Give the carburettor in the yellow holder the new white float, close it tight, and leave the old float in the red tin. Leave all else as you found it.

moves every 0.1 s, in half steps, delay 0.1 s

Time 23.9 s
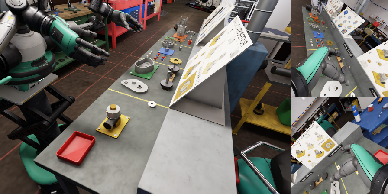C539 R469549374576537554547526416096t515488623i521606624m504606625r487607622l472604602e393576308 L494558466572546447447487416096t515512623i521394624m504394625r487393622l472396602e424576539

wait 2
Ri501500500r500489501l500498501
Ri502500500m501500500r500458494l502476507
Rm502500500r502436467l506446496
Rm502500500r503448447l507438468
Ri501500500r502475456l504461454
Rl502488462
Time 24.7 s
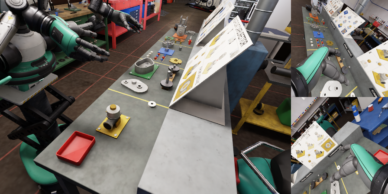C539 R469549374576537554547526416096t515488623i523606624m506606625r489543592l477551599e393576308 L494558466572546447447487416096t515512623i521394624m504394625r487393622l472396602e424576539

hold
Ri500498501r500501495l501500494
R501506499497500503500t500506501i500491501m500494500
R506514494493500510500t500511501i500486501m500488500
R511526492487500518500t500512501i500488500m500488500
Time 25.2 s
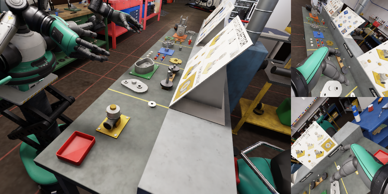C539 R469549374575538554547525416096t515489623i524602625m506605625r490540568l479539560e393576308 L494558466572546447447487416096t515512623i521394624m504394625r487393622l472396602e424576539

R514536489483500525500t500513500i500490499m500488500
R518544487480502528500t500513500i500489500m500488500
R518546487479502530500t500513500i500488500m500488500
R518546487477500531500t500513500i500487500m500488500e517480514
R517546489477500531500t500511500i500490500m500488500e511470511
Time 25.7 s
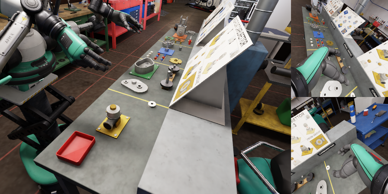C539 R473561370563564545541522411056t515511624i524580625m506583625r490540567l479539559e398574312 L494558466572546447447487416096t515512623i521394624m504394625r487393622l472396602e424576539

R517546489479502530500t500509500i500495500m500495500e511468511
R516548490479502530500t500502500i500498500m500495500e514470514
R516548490480500531500t500502500i500499500m500497500e514468517 L500498500
R516548490477500531500t500503499i500497499m500496499r500500499e515468518
R514550492477502531500t501515497i499491499m500492498r500500497l500501498e520470523
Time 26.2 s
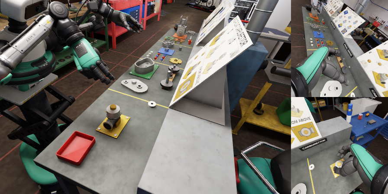C539 R477574367542586530536515408038t515520624i523573625m506573625r490540567l479539559e401565315 L494558466572546447447487416096t515512623i521394624m504394625r487393622l472396602e424576539

R514552492479502530500t500503500i500499500m500498500r500500499l500501500e523476526
R514548492479500530500t500497501i500503501m500502501l500500501e520474526
R513552493479500530500i501505501r500500501e523470531
R511552494479502530500e525476534
R513548496480502528500e527476538
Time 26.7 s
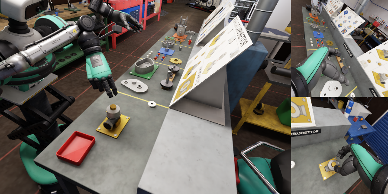C539 R479589364516598512532506405035t515522624i524572626m506572625r490540566l479539560e407559323 L494558466572546447447487416096t515512623i521394624m504394625r487393622l472396602e425577539

R510540496483500523500e524480533
R506530497487500516500e517486526
R501520499493500510500e511498514
Re504496507
R500500500499500501500
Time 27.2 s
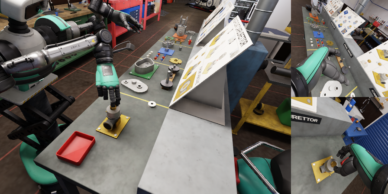C539 R481597363500600500531500405036t515521624i524572626m506573625r490540566l479539560e411556329 L494558466572546447447487416096t515512623i521394624m504394625r487393622l472396602e425576539

hold
hold
R499512501e500500497
R499532504e500496500
R499542504e497490503 Le499498501
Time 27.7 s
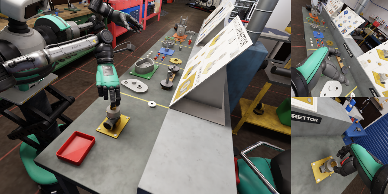C539 R481598363500600500531500405036t515521624i524572626m506573625r490540566l479539560e411556329 L494558466572546447447487416096t515512623i521394624m504394625r487393622l472396602e424576539

R499540504e496484504
R499530501e499490504
hold
hold
hold
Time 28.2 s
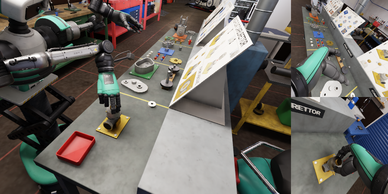C539 R481606364500600500531500405036t515521624i524572626m506573625r490540566l479539560e411554330 L494558466572546447447487416096t515512623i521394624m504394625r487393622l472396602e424576539

hold
hold
Rt500504500i500496500m500496500
Rt500506500i500494500m500495500
Rt500506500i500494500m500495500
Rt500505500i500494500m500495500
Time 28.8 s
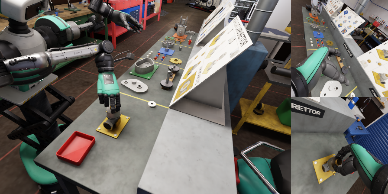C539 R481606364500600500531500405028t515525625i524568626m506569625r490540566l479539560e411553330 L494558466572546447447487416096t515512623i521394624m504394625r487393622l472396602e424576539

Rt500504500i500494500m500495500
Rt500505500i500494500m500495500
Rt500499500i500494500m500495500
Ri500494500m500500499
Rt500507499i499497499m500497499
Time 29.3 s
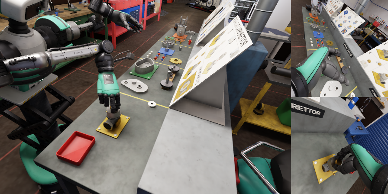C539 R481606364500600500531500405020t515527625i524559626m506564626r490540566l479539560e411553330 L494558466572546447447487416096t515512623i521394624m504394625r487393622l472396602e424576539

Rt501517495i498495497m500494497r500500498l500500498
Rt502524492i498492496m500490496r500500497l501500497
Rt501518494i499493497m500492497
R499498499500496500500t501516495i499492498m500491497r500500497l501501497
R499498499500484500500r500500497
R499498499500468500500t500516495l501500498
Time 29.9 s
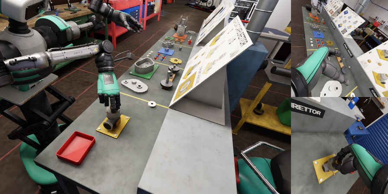C539 R481606364500600500534500406016t516530624i524559625m506564626r490540562l479540556e410554329 L494558466572546447447487416096t515512623i521394624m504394625r487393622l472396602e424576539

R499500499501450501500r500500497l500500498
R499500499501436501500t499518494i498492497l500500498
R499500499503424500500t500520494i498491497m499490496r500501497l500500498e451510448
R499500499503414500500t500523492i498490496l500501498
R499500499501402499500t500524491m500489495r500501498l500501498
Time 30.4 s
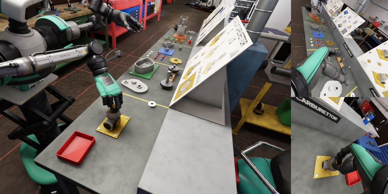C539 R481606364500600500577500436015t517530624i524558625m506562625r490540558l479540553e400556317 L494558466572546447447487416096t515512623i521394624m504394625r487393622l472396602e424576539

R499500499501394499500r500501498e439532447
R499500499501392499500t499523492l500501499
R500500497503392500500
R501500496503392500500i498492497r499502499
R504500496501394499500e499528493
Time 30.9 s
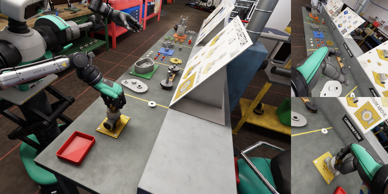C539 R480606364499600500597501524015t517530624i524558625m507562625r490542556l478542551e389565307 L494558466572546447447487416096t515512623i521394624m504394625r487393622l472396602e424576539

R504500496501396499500
R506500497503400500500
R506500497503432500500
R507500499
R507500499501494499500t496524491m499491496
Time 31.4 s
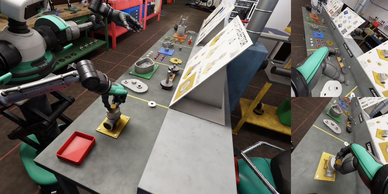C539 R480606364500600500553500585015t519530625i524559625m507562625r490543556l478542551e394570310 L494558466572546447447487416096t515512623i521394624m504394625r487393622l472396602e424576539

hold
hold
R503502500500500500500t495524492
hold
hold
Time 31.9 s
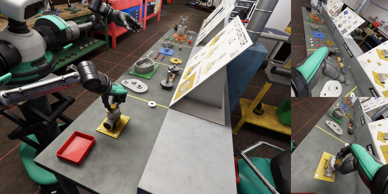C539 R479606364500600500552500585015t517530624i524558625m506562625r490543556l478542551e394570309 L494558466572546447447487416096t515512623i521394624m504394625r487393622l472396602e424576539

hold
R508500500500526500500t496521492i498492497m500491496
R510500499500554500500t498510498i499496499m500496499
R510500499500578500500t501500500i500501500m499500500
R507500499500594500500t501500500m500501500e476468493
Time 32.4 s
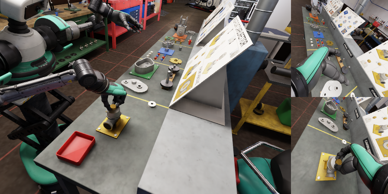C539 R480606364499600500577501564017t516528625i524558625m506562625r490543556l478542551e390568308 L494558466572546447447487416096t515512623i521394624m504394625r487393622l472396602e424576539

R504502499499602499500t501500500i500502500m500502500
R503500500500604497500t500500499i500502500m500503500
R501500501499608499500t501498499i500504500m500505500
R501500501499612499500t500495499i500510500m500507500r500498504l501498502e547462538
R501498501499614499500t499495499m500505500r500499504l501497503
